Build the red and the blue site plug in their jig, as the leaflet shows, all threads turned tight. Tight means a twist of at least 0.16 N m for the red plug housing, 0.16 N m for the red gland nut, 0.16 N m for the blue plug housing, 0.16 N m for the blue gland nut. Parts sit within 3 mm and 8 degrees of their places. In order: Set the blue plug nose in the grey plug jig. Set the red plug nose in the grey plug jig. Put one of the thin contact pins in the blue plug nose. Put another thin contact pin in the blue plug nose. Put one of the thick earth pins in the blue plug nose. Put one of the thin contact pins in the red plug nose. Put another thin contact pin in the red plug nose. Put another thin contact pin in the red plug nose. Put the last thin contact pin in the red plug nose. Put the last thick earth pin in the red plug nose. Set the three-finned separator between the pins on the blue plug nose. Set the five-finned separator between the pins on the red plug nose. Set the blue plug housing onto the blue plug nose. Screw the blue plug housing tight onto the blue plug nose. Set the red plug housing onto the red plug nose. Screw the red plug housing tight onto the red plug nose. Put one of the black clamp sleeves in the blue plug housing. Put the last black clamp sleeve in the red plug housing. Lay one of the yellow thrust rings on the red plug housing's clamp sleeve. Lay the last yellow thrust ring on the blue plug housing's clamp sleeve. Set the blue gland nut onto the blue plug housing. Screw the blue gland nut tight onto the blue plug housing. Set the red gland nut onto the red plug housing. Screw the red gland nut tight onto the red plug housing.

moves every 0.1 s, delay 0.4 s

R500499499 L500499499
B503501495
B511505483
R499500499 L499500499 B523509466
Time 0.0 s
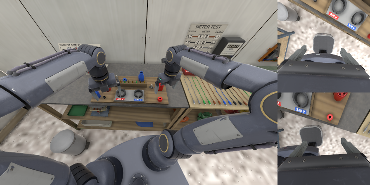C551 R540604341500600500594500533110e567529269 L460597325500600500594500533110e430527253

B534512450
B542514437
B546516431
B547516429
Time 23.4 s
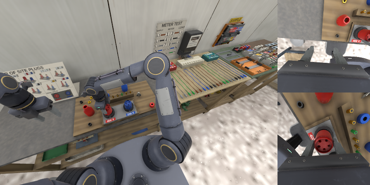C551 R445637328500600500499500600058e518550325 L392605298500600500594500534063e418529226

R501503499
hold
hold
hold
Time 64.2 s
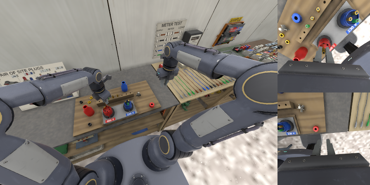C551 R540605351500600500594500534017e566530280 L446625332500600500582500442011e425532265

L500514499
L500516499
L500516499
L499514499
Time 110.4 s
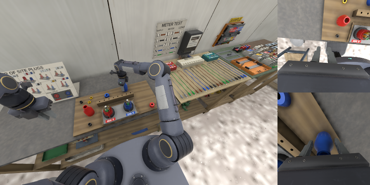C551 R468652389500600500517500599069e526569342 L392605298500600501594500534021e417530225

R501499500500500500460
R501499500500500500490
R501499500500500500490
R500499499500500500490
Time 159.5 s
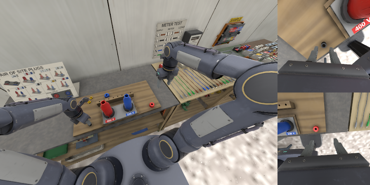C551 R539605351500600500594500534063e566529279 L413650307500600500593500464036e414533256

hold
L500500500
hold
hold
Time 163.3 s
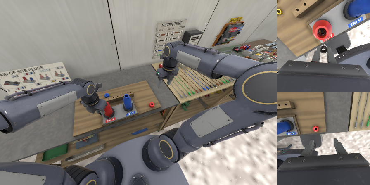C551 R539605351500600500594500534063e566529280 L448622315499600500597501475020e423528249

L538483531500498500500
L536486532500497500500
L530490530
L521496522501498500500
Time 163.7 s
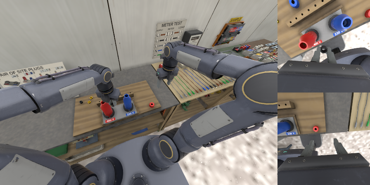C551 R539605351500600500594500534063e566529279 L465613326500600500598500478020e431529260

L514500516
L506501508
L501500502
hold
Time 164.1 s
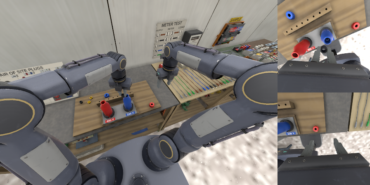C551 R539605351500600500594500534063e566529279 L478609338500600499598500482020e440533272

hold
hold
hold
L499499498
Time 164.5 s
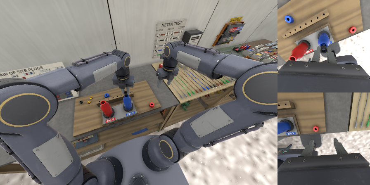C551 R539605351500600500594500534063e566529279 L480610340500600500598500482020e441534274

hold
L499499498
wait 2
L500504498
L500508499
L499510499
L499509499
L500507499
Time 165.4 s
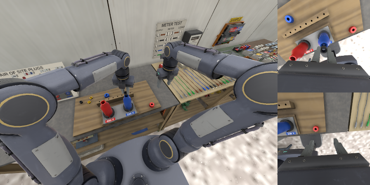C551 R539605351500600500594500534063e566529279 L480610340500600500598500482020e441534274

L500505499
L500503499
L499503498
hold
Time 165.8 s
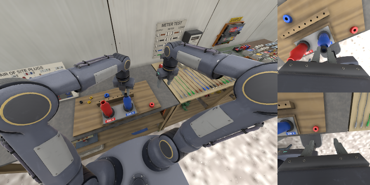C551 R539605351500600500594500534063e566529279 L480614340499600500598501482020e441534275

hold
hold
L500501499
L500503499
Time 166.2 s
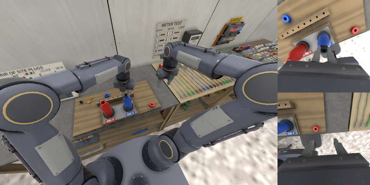C551 R539605351500600500594500534063e566529279 L480615340500600500598500482019e441534275

L499504499
L499503499
hold
hold
hold
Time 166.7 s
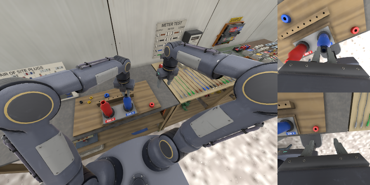C551 R539605351500600500594500534063e566529279 L480617340500600500598500482019e442535275

L500499498500500499510
hold
hold
hold
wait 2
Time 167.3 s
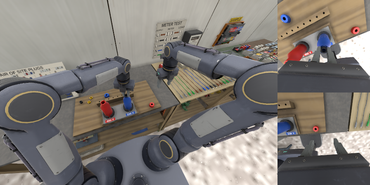C551 R539605351500600500594500534063e566529279 L480617340500600500598500482020e441535275

L497494499500500500507
L493488500500499500500
L482488501500498500500
L471492502500497500500
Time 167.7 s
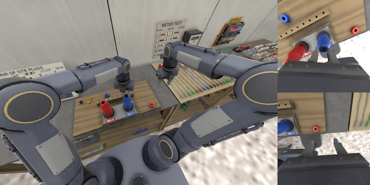C551 R539605351500600500594500534063e566529279 L480617340500600500598500482029e441535275

L459499504501496500500
L452503506501496500500
L447507506500495500500
L447509506500495500500
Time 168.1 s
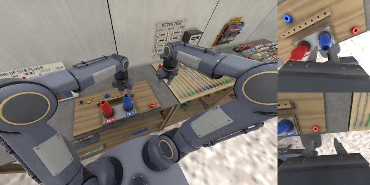C551 R539605351500600500594500534063e566529279 L475613341500600500599500484036e438534274

L448511506500495500500
L449512506500495501500
L449513506500495501500
L450513506500496500500
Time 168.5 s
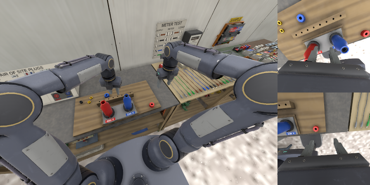C551 R539605351500600500594500534063e566529279 L456615343501600500600499490036e430534272

L448515506500495500500
L449516506500495500500
L451517505501495500500
L451518505501495500500
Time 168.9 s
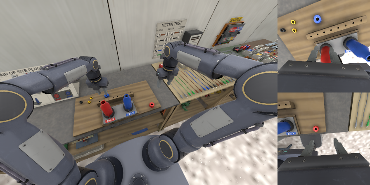C551 R539605351500600500594500534063e566529279 L435620347500600500600500497036e424536273

L451519506500495501500
L452521506500496501500
L454523506500496500500
L455525505501495500500
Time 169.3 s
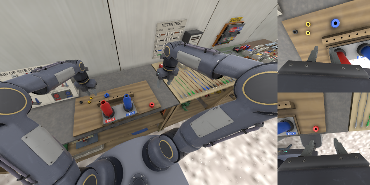C551 R539605351500600500594500534063e566529279 L414628349501600500600499504036e417541277

L459527505501495500500
L464528503500496501500
L475527502500497501500
L485523501500497500500
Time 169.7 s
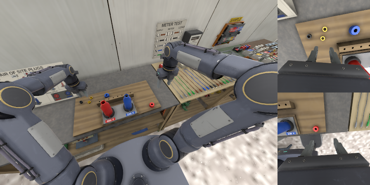C551 R540605351500600500594500534063e566529279 L394637352501600500599499510036e410548283

L494513500
hold
L501499500501500501500
hold
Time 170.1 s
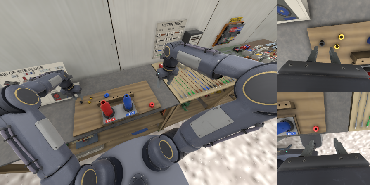C551 R540605351500600500594500534063e567529279 L382648354500600500599500516036e405556288

hold
hold
hold
L501499499
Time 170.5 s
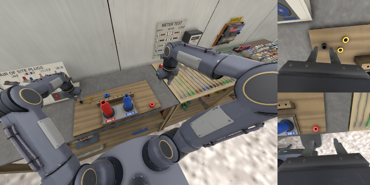C551 R540605351500600500594500534063e566529279 L380651354500600500599500517036e405557288

hold
L501499499
L501499499
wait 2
L501505499
L501511498
L501515498
L500513499
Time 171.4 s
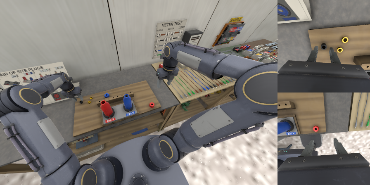C551 R540605351500600500594500534063e566529279 L381650354500600500599500517036e405556288

L500509499
L500505499
hold
hold
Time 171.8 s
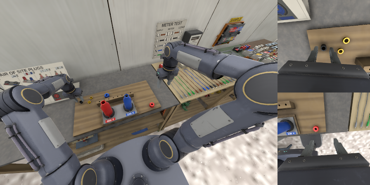C551 R540605351500600500594500534063e566529279 L381655354500600500599500517036e404558290

L500499499500500500464
hold
hold
hold
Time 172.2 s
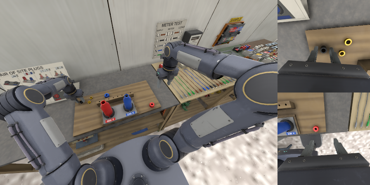C551 R540605351500600500594500534063e566529279 L381657354500600500599500517036e404559290

hold
hold
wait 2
L503489498
L507479496
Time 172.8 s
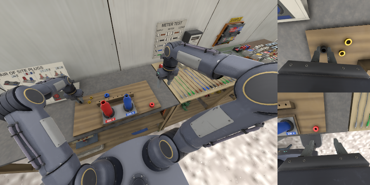C551 R540605351500600500594500534063e566529279 L381657354500600500599500517020e404559290

L516470493
L525467489
L532464486
L535465484
L536467484
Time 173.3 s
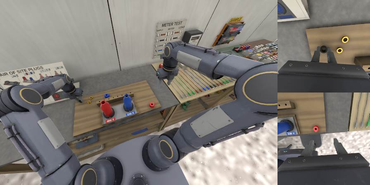C551 R540605351500600500594500534063e567529279 L384650353500600500599500517020e406554287

L537468484
L538469484
L539470483
L540470483
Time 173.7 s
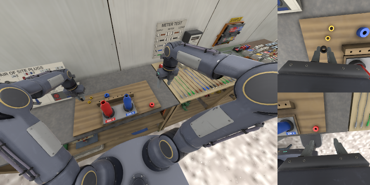C551 R540605351500600500594500534063e566529279 L398636347500600500599500517020e413543278

L540471482
L540473482
L540474482
L541475482
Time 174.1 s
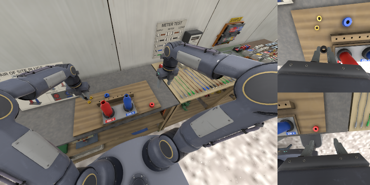C551 R540605351500600500594500534063e566529279 L414623341500600500599500517020e418535267

L541477482
L536483484
L531489487
L521498491
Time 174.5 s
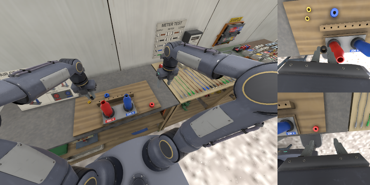C551 R539605351500600500594500534063e566529279 L430613333500600500599500517020e422531259

L513504493
L506505496
hold
hold
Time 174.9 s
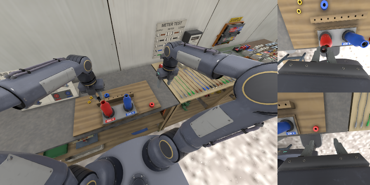C551 R539605351500600500594500534063e566529279 L443608328500600500599500517020e425529255

hold
hold
hold
L499500499
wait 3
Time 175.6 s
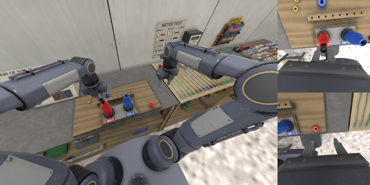C551 R539605351500600500594500534063e566529279 L444610328500600500599500517020e425529255

L499504499
L499508499
L500510499
L500508499
L500507499
L499505499
L500504499
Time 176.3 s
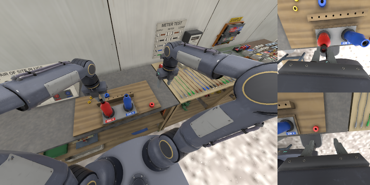C551 R539605351500600500594500534063e566529279 L444612328500600500599500517020e425529256

L500503499
hold
hold
hold
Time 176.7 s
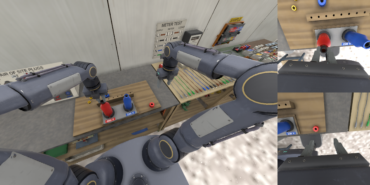C551 R539605351500600500594500534063e566529279 L444615328500600500599500517020e425529257

L500501499
L500503499
L500504498
L500503498
hold
L499500499
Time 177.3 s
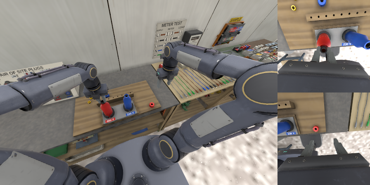C551 R539605351500600500594500534063e566529279 L444616328500600500599500517020e425529257

hold
hold
L500499499500500500510
L500499499500500500509
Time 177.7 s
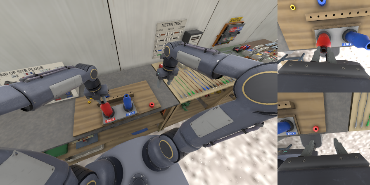C551 R539605351500600500594500534063e566529279 L444617328500600500599500517020e425530257

hold
hold
hold
hold
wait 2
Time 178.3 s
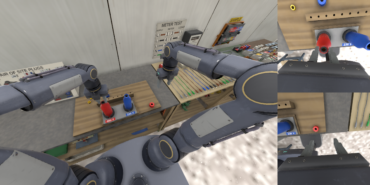C551 R539605351500600500594500534063e566529279 L444617328500600500599500517030e425530257

hold
L499491499500500500507
L497484500
L492483503501499500500
L485490507
L476499512500498500500
L469509516
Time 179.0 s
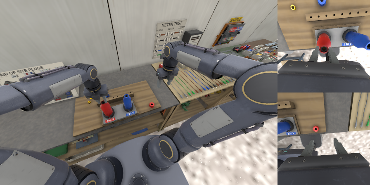C551 R539605351500600500594500534063e566529279 L444615328500600500599500517029e425529256

L463517520500498500500
L461523520500498500500
L463527519500498500500
L463530519501497500500
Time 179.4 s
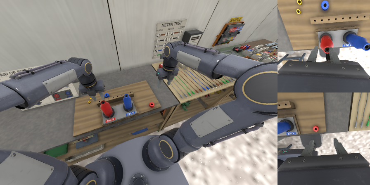C551 R539605351500600500594500534063e566529279 L437612332500600500598500519036e423530259

L465530519501497500500
L465532519
L466534518500498500500
L468535517
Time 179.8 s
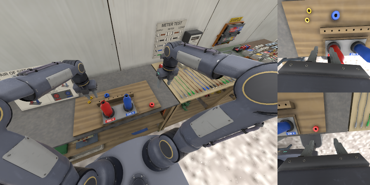C551 R539605351500600500594500534063e566529279 L422622340500600499598500522036e420535269

L471535515501498501500
L474536513501497501500
L481531509
L489524505
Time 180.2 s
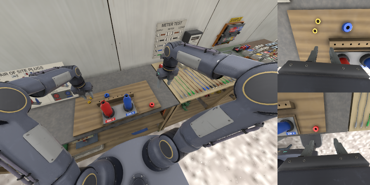C551 R539605351500600500594500534063e566529279 L407636349501600499597499525036e415544280

L495513502
hold
hold
L501499499500499500500
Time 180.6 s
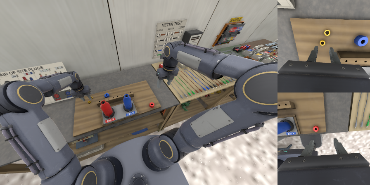C551 R540605351500600500594500534063e567529279 L398650354500600500596500528036e412552288

hold
hold
L500505500
L500511500
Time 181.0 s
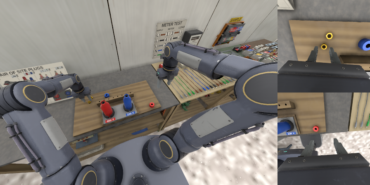C551 R540605351500600500594500534063e566529279 L397652354500600500596500528036e412552289

L500514499
L500513498
L500508499
L500504499
